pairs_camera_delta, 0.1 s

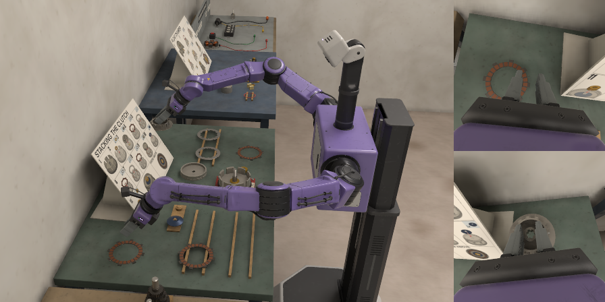R -281 -134 2004, -71 60 35, -1 -52 85, 27. L -315 245 1531, -61 62 49, 16 -51 84, 30. Base. Camera 1065, 1 -85 -52

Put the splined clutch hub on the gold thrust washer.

R: position x=+56 y=+2 z=-45 rotation rx=+0.0 ry=-1.3 rz=-0.8 grip=-11 | L: position x=+1 y=+0 z=+0 rotation rx=+0.0 ry=+0.0 rz=+0.0 | base forward=+0 left=+0 turn_left=+0.0
